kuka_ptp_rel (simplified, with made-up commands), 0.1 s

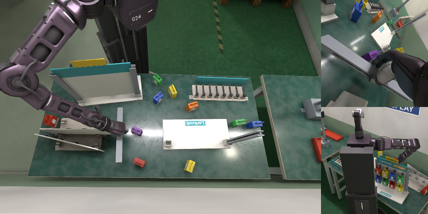R joints 66 73 -127 99 -16 -1 63, 342 -322 96, 10 -16 -98, 56 82 -8, 20, tips 12 23 104, 21 55 106, 4 56 105, -9 34 50, -17 32 46. Torso joints 774. Base. Camera 581 -285 920, -25 24 -94, 60 80 4

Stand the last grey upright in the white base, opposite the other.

PTP_REL {A1 -3.56, A2 2.46, A3 3.12, A4 4.84, A5 -4.34, A6 -5.98, A7 -0.19}
GRIP(4.9)
